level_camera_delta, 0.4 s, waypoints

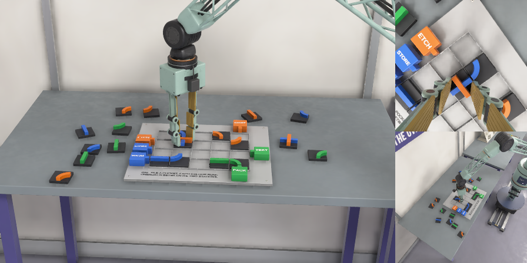R -46 878 1709, 0 100 0, 76 0 65, 46. Base. Camera 926, 0 45 89, 100 0 0

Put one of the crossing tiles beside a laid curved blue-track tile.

R500501500500500500515 B500500500
